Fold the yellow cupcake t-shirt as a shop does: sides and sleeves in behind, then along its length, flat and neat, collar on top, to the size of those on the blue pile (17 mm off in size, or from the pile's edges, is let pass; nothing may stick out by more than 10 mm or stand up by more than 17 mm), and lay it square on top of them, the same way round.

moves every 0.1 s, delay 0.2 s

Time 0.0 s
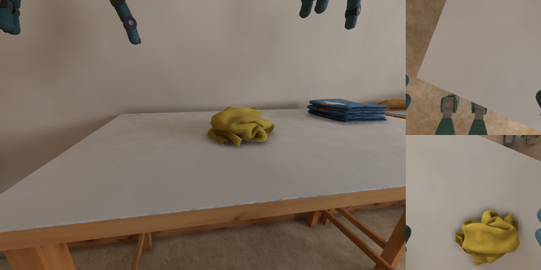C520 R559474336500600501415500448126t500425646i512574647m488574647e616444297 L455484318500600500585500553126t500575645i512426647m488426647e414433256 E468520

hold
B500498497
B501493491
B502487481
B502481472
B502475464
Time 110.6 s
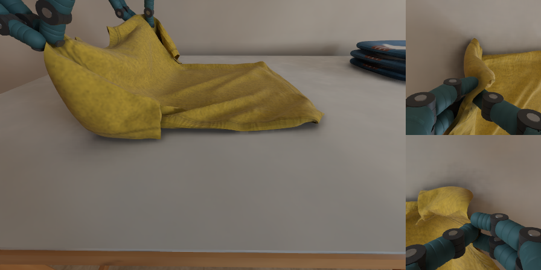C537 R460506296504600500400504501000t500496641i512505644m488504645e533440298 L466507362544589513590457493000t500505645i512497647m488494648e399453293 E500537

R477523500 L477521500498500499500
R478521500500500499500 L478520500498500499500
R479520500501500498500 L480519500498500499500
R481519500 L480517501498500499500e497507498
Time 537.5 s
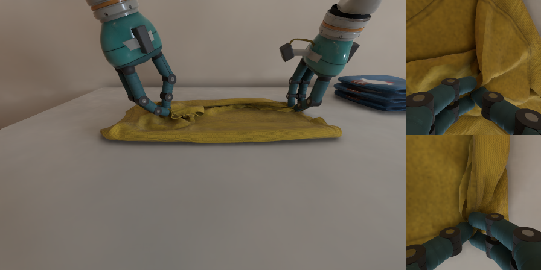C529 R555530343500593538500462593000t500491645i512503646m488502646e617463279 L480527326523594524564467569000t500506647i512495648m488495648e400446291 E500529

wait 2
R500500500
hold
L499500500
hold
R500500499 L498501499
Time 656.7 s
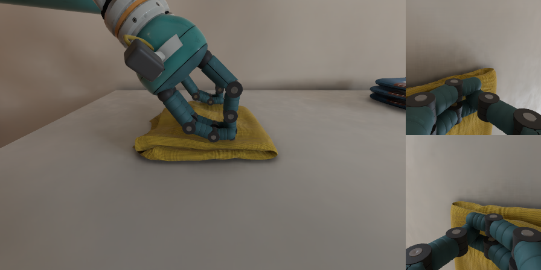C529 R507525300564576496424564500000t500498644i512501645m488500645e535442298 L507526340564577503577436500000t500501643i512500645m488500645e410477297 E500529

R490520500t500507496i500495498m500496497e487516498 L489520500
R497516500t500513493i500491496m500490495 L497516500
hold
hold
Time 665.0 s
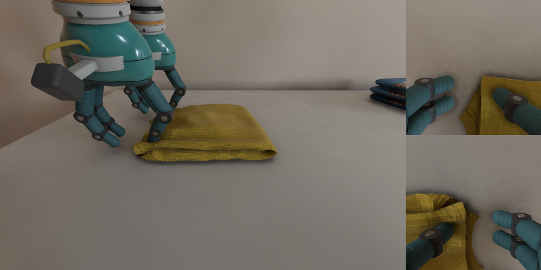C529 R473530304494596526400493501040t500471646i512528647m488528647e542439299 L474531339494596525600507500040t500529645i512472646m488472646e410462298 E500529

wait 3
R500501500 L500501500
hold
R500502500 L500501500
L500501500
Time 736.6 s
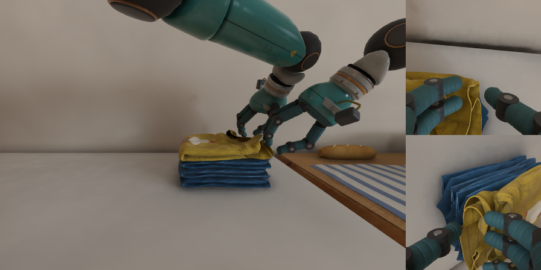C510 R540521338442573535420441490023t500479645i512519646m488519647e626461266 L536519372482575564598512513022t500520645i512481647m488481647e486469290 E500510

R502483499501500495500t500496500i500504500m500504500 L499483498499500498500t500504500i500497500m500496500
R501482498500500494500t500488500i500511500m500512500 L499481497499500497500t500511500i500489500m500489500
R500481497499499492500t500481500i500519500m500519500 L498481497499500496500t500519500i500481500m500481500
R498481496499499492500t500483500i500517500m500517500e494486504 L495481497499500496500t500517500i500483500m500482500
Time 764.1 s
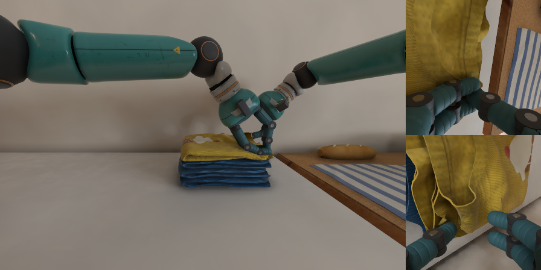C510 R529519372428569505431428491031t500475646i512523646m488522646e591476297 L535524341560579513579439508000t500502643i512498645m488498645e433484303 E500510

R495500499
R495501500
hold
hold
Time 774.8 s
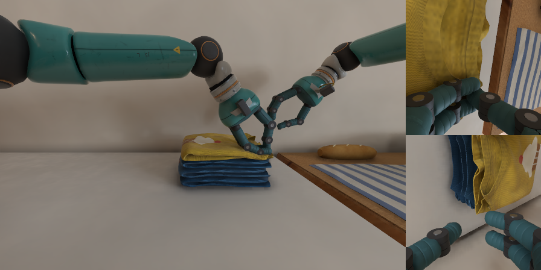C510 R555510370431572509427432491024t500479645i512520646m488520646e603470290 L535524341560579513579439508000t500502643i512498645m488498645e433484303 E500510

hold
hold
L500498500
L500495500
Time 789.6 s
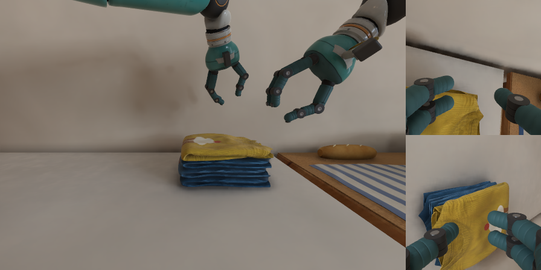C510 R539501332435575509424435492030t500476645i512523646m488523646e624459268 L519493377526581552593464509041t500530645i512472646m488473646e445457303 E500510

R479504496499499502500 L505514510500500494500t500495500i500505500m500506500
R478505496 L506514510500501494500t500495500i500504500m500505500
R479505496499500501500 L505514509500501494500t500495500i500504500m500505500
R480506497499499502500 L504513508501500494500t500495500i500504500m500505500
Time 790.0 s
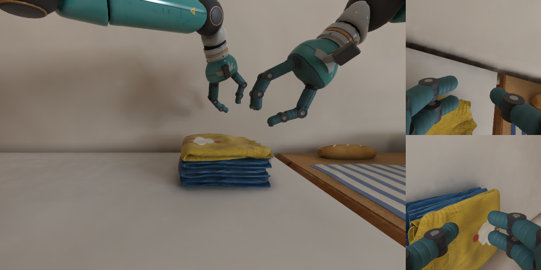C510 R529503330432573507426433493030t500476645i512523646m488523646e622460272 L522499381534578552589456509031t500525645i512477646m488478647e445462303 E500510

R481507498 L504513507501500494500t500495500i500504500m500505500
R483507498500500502500e493502508 L503513506500500494500t500495500i500504500m500505500
R484506498500500502500e494502507 L502513505500500494500t500495500i500504500m500506500
R486507498e495503506 L502512504500500494500t500495500i500504500
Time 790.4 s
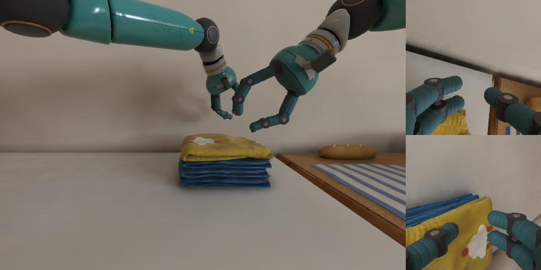C510 R520506328431572505428431493030t500476645i512523646m488523646e618463277 L524505385541575552585448508020t500519645i512481646m488484647e446468304 E500510

R487507499499499501500e494504507 L501512503500501495500t500495500i500504500
R489507500499499502500 L501511502500501496500i500504500
R492508500 L500514501500500498500t500499500i500502500
R493507499500500501500 L501510500t500495498i500504499m500505498
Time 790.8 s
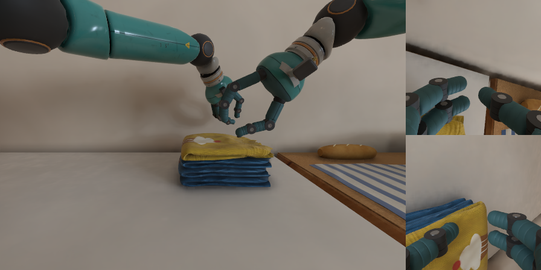C510 R514508327429570505430429493030t500476645i512523646m488523646e615463280 L525510387548571552580441508009t500513645i512486646m488490647e444473304 E500510

R495508499 L500510499500500499500t500499500i500502500m500500499
R496509500 L500510500t500497499i500502499m500502499
R496510500 L500510501500500500500t500502501i500501501m500498501
R497511500 L500510500
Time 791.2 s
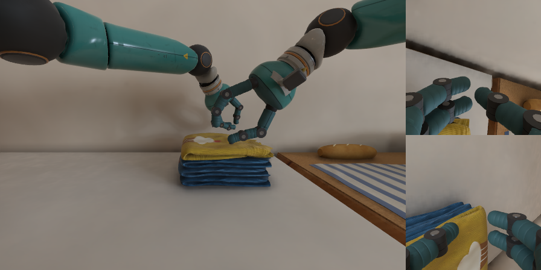C510 R511511327428569504431428493030t500476645i512523646m488523646e614465282 L525515387549570552579439508002t500509645i512489646m488492646e444476304 E500510

R498510500 L500508500
R499506500 L500505500
hold
hold
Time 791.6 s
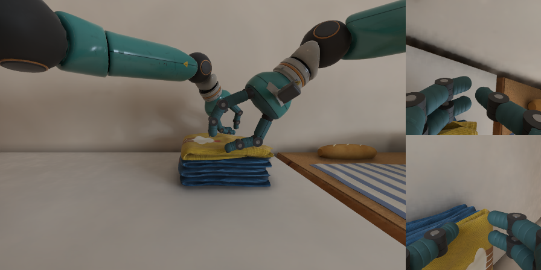C510 R509516327428569504431428493030t500476645i512523646m488523646e613468283 L525519387549570552579439508004t500511645i512490647m488491647e444478304 E500510

hold
R500503501 L500501500
R500505501 L500503499
R500506501 L500505499
R500506501 L500505499
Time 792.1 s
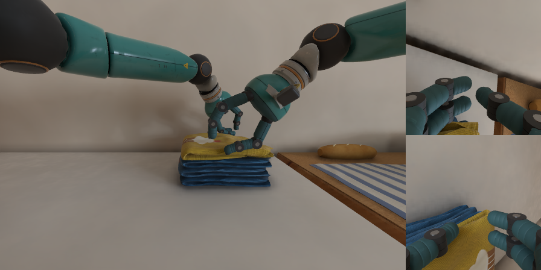C510 R509517328428569504431428493030t500476645i512523646m488523646e613469283 L525520387549570552579439508004t500511645i512490647m488491647e444479304 E500510

R499506501 L500505499
R499505501 L500504499
R500503501
L500501500
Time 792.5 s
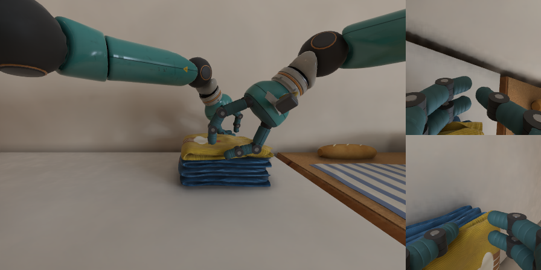C510 R509520328428569504431428493030t500476645i512523646m488523646e612470283 L525522387549570552579439508004t500511645i512490647m488491647e443480304 E500510

hold
hold
R500500501 L500500499
R500500502 L500500498
R500500502 L500500497
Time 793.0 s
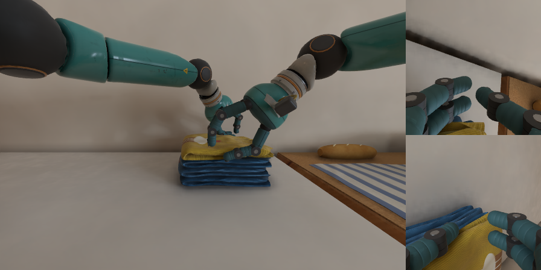C510 R509520328428569504431428493030t500476645i512523646m488523646e612470283 L525522386549570552579439508004t500511645i512490647m488491647e444480303 E500510

R500500503 L500500497
R500500503 L500500496
R500500503 L500501496
R499500503 L500501496
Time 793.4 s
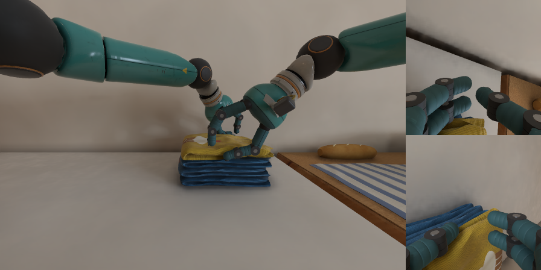C510 R509520329428569504431428493030t500476645i512523646m488523646e612470284 L525522385549570552579439508004t500511645i512490647m488491647e442480304 E500510

R499500504 L501500496
R500500504 L501500496
R500500503 L500500496
R500500503 L500500496m500499500
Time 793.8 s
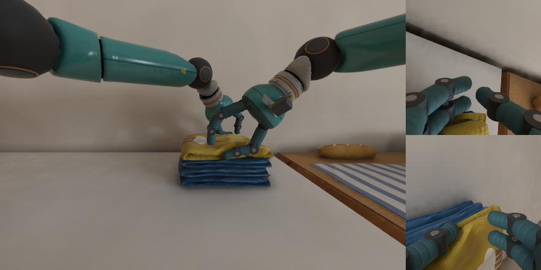C510 R509520331428569504431428493030t500476645i512523646m488523646e611471284 L525523383549570552579439508004t500511645i512490647m488491647e441480304 E500510

R500500503 L500500497
R500500503 L501500497
Re498497501 L500501497
R500500501
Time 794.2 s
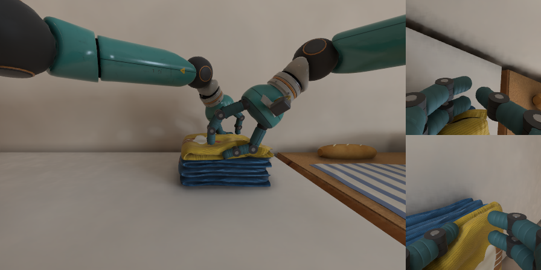C510 R509520332428569504431428493030t500476645i512523646m488523646e611471285 L525523382549570552579439508004t500511645i512490647m488490647e440480304 E500510

hold
hold
L501499500
hold
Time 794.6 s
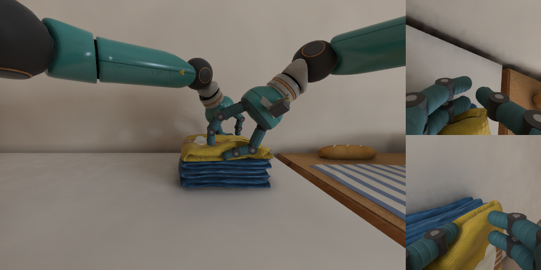C510 R509521332428569504431428493030t500476645i512523646m488523646e610471285 L525523381549570552579439508004t500511645i512490647m488490646e439480303 E500510

hold
hold
hold
hold
hold
hold
Lm500499501
hold
hold
hold
hold
Lm500500499
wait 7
R499500497 L499500504
R499499493 L499499509
R499499491 L498499511m500500501
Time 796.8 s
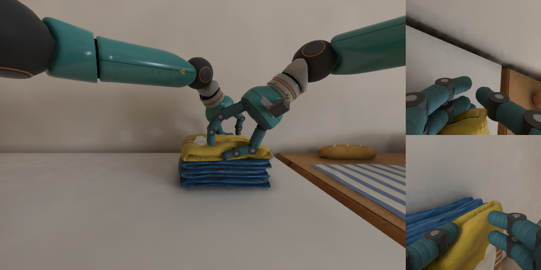C510 R509521332428569504431428493029t500476645i512523646m488523646e610471285 L525523381549570552579439508004t500511645i512490647m488490646e439480303 E500510

R499499491 L496499510
R498500493 L495500507
R497500496 L494500503m500501500
R494500497 L491501501
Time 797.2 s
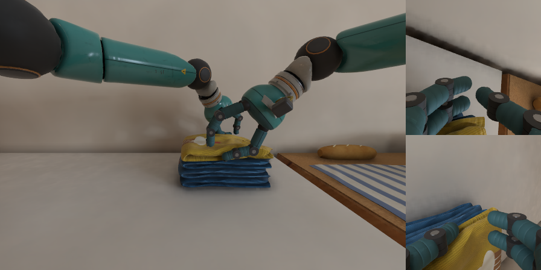C510 R508521329428569504431428493030t500476645i512523646m488523646e612470284 L524523385549570552579439508004t500511645i512490647m488489647e442480303 E500510

R491500497 L487500501
R489500498 L484500501
R487500499 L482500500
R485501499 L481500500
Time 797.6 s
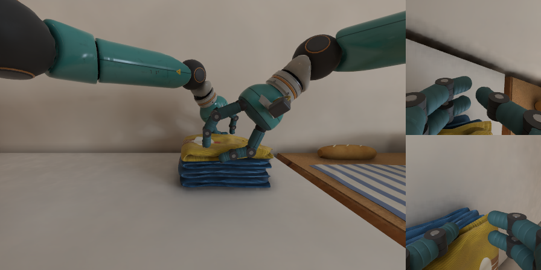C510 R506521327428569504431428493030t500476645i512523646m488523646e611470284 L520523386549570552579439508004t500511645i512490647m488490647e439480303 E500510

R485501499e488498509 L481500500
R486501500e491497507 L481500500
R486500499e490498507 L482500500
R487501499 L484499500
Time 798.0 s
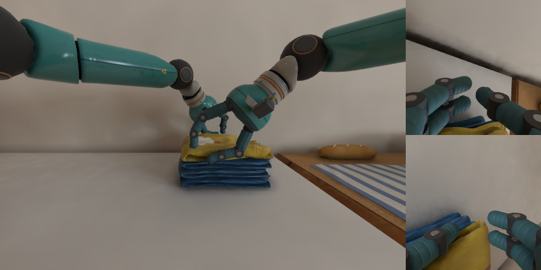C510 R499521327428569504431428493030t500476645i512523646m488523646e606470289 L511523386549570552579439508004t500511645i512490647m488490647e430481303 E500510

R487501499 L484500499
R488501500 L484501499
R488500500 L485501499
R489501499 L486501499
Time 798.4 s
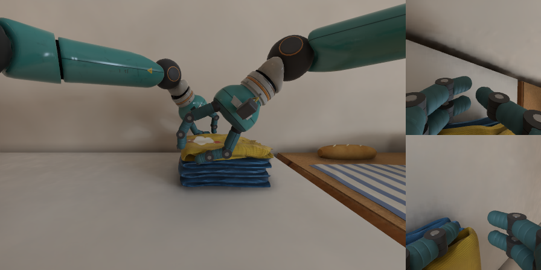C510 R494521326428569504431428493030t500476645i512523646m488523646e602470291 L505523386549570552579439508004t500511645i512490647m488490647e425481302 E500510

R490501499 L487501499
R491501500 L488500499
R492500500 L489500499
R493500500 L490501499
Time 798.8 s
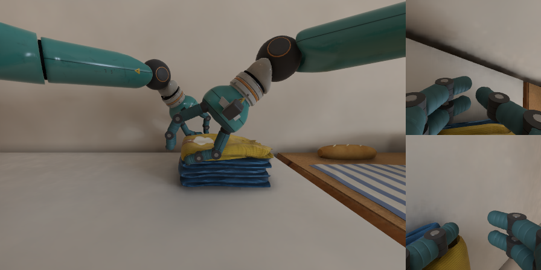C510 R489521326428569504431428493030t500476645i512523646m488523646e599470293 L499523386549570552579439508004t500511645i512490647m488490647e420481300 E500510

R493500500 L492501499
L495500499
hold
hold
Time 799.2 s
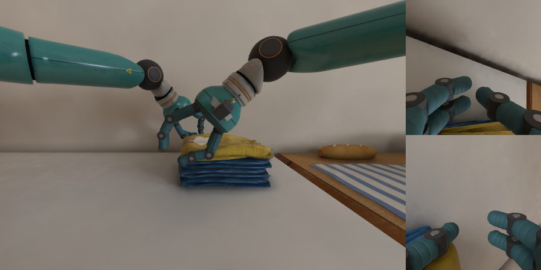C510 R486521326428569504431428493030t500476645i512523646m488523646e596470294 L494523385549570552579439508004t500511645i512490647m488490647e416481299 E500510

hold
R500500501 L500500499
L500500498
R500501502 L500500498
R500501502 L501500497
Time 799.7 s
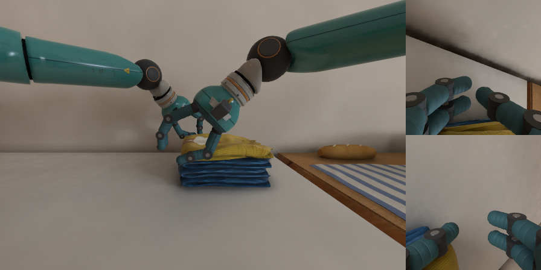C510 R485521326428569504431428493030t500476645i512523646m488523646e596470294 L494523385549570552579439508004t500511645i512490647m488490647e415481299 E500510

R500500503 L501500496
R500500503 L500500496
R499500503 L499500496
R499500503 L500501496
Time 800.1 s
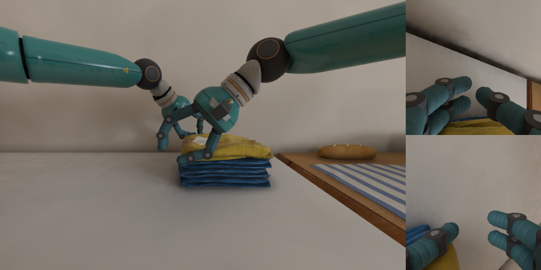C510 R485522327428569504431428493030t500476645i512523646m488523646e596470295 L494523383549570552579439508004t500511645i512490647m488490647e415481299 E500510

R500500503 L500501496
R501501503 L500500496
R500501504 L500500496
R500500504e498498501 L501500496
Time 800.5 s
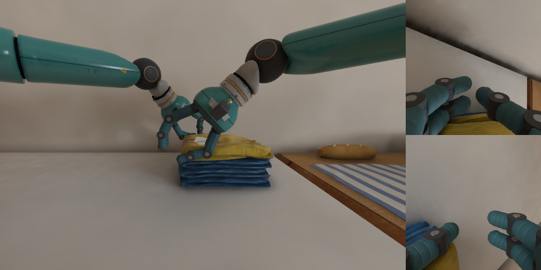C510 R485522329428569504431428493030t500476645i512523646m488523646e595471295 L494523382549570552579439508004t500511645i512490647m488490647e413481298 E500510

R500500503e498497501 L500500496
R500500502 L500500496
R500500502 L500500497
R500500502 L500500498
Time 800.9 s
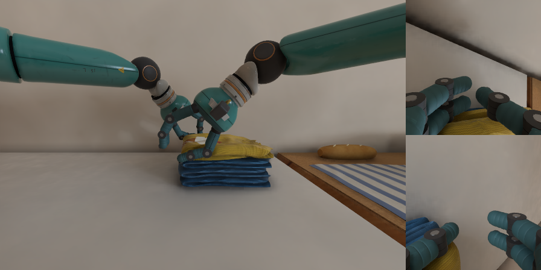C510 R485522330428569504431428493029t500476645i512523646m488523646e594471295 L494523380549570552579439508004t500511645i512490647m488490647e412481298 E500510

hold
hold
hold
hold
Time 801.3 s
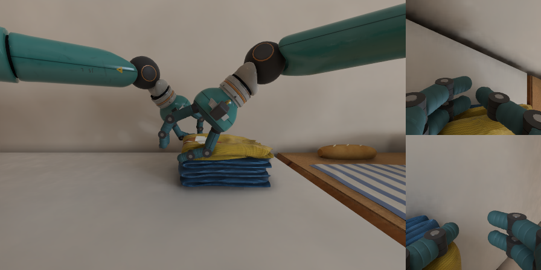C510 R485522331428569504431428493030t500476646i512523646m488523646e594471295 L494523379549570552579439508004t500511645i512490647m488490647e411481298 E500510

hold
hold
hold
hold
Rt500499500
hold
hold
hold
hold
hold
Rt500499501
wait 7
Rt500499500
hold
hold
hold
Rt500500499
hold
hold
hold
hold
R500500497t500500501 L500500504
R500499494 L500499508
R501499492 L500499510
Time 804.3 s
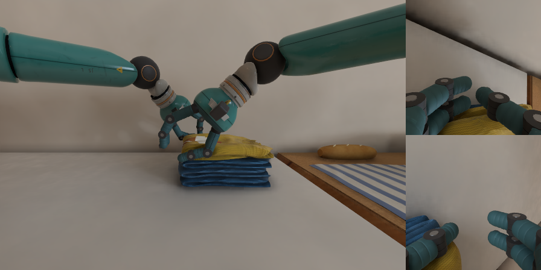C510 R485522331428569504431428493030t500476645i512523646m488523646e594471295 L494523379549570552579439508004t500511645i512490647m488490647e411481298 E500510

R500499492 L500500509
R500499494 L500500507
R500499496 L500499506
R502500498 L502500504
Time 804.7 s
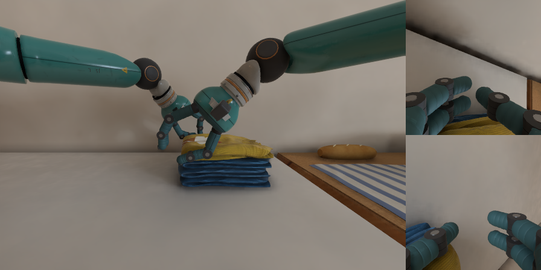C510 R485521327428569504431428493030t500476646i512523646m488523646e595470295 L494523383549570552579439508004t500511645i512490647m488490647e414481299 E500510

R503500499 L505500502
R505500500 L507500502
R507500500 L509500502
R509500500 L511500501
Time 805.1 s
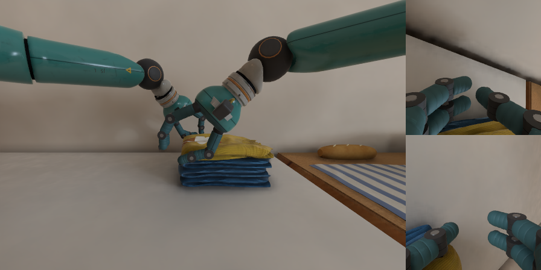C510 R486521327428569504431428493030t500476646i512523646m488523646e596470294 L496523385549570552579439508004t500511645i512490647m488490647e416481299 E500510

R511500500 L513500500
R512501500 L514501501
R512501501 L515501501
R511501500 L515501500
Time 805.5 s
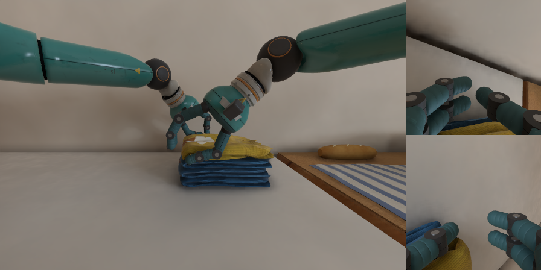C510 R491521327428569504431428493030t500476646i512523646m488523646e599470293 L500523385549570552579439508004t500511645i512490647m488490647e420481300 E500510

R511500500 L514501500
R510500500 L513500500
R509501500e506498496 L512500500
Re503497498 L507500500
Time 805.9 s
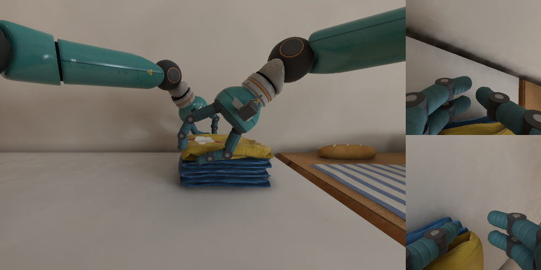C510 R495522327428569504431428493030t500476646i512523646m488523646e603471290 L507523385549570552579439508004t500511645i512490647m488490647e425482302 E500510

hold
R500500500 L500500500
hold
hold
hold
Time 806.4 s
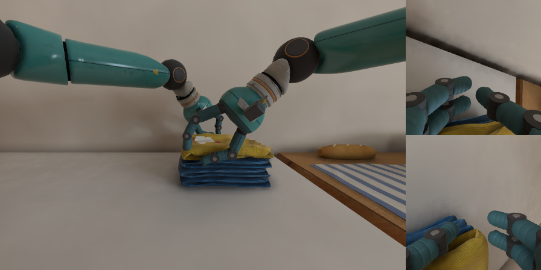C510 R497522327428569504431428493030t500476646i512523646m488523646e605470289 L509523385549570552579439508004t500511645i512490647m488490647e428481302 E500510

R500500502 L500500499
R500500503 L500500498
R499500503 L500500497
R499500503 L500501497
R499500503 L500501497
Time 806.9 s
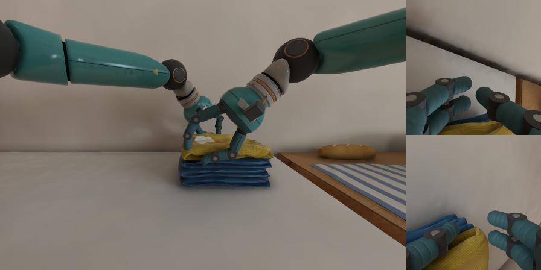C510 R497522328428569504431428493030t500476646i512523646m488523646e605470289 L510523385549570552579439508004t500511645i512490647m488490647e428481302 E500510

R500500504 L500500496
R500499504 L500499496
R500500504 L500500496
R499500504 L501500496
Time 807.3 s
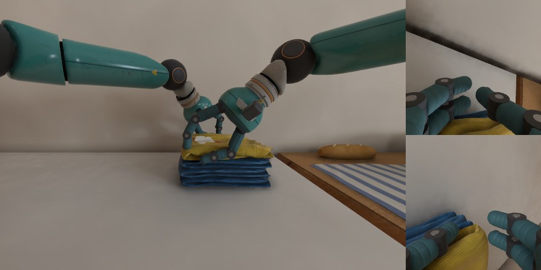C510 R497522329428569504431428493030t500476646i512523646m488523646e604471290 L510523383549570552579439508004t500511645i512490647m488490647e427481302 E500510

R500500504 L501500496
R500500504 L501500496
R500500504 L500501496
R499500504t500499500 L500501497m500499499
